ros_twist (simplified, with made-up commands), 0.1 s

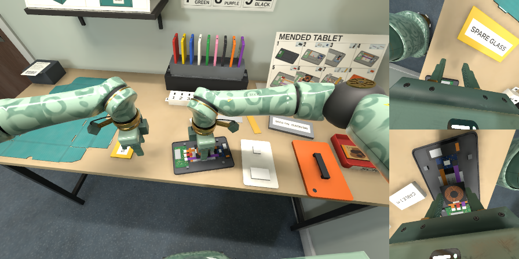R 459 -54 38, 1 0 -100, -100 -7 -1, 53. L 465 149 71, 1 -1 -100, 100 6 1, 40. Base. Head -4 52. Camera 154 -5 535, 62 -5 -78, -7 -100 0

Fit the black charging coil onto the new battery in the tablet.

right_twist: {linear: {x: -0.003, y: -0.001, z: -0.038}, angular: {x: 0.00, y: 0.00, z: 0.00}}
right_gripper: {position: 0.043}
left_twist: {linear: {x: 0.000, y: 0.000, z: 0.000}, angular: {x: 0.00, y: 0.00, z: 0.00}}
left_gripper: {position: 0.040}
cmd_vel: {linear: {x: 0.000, y: 0.000}, angular: {z: 0.00}}
head: {pan: 0.00, tilt: 0.00}
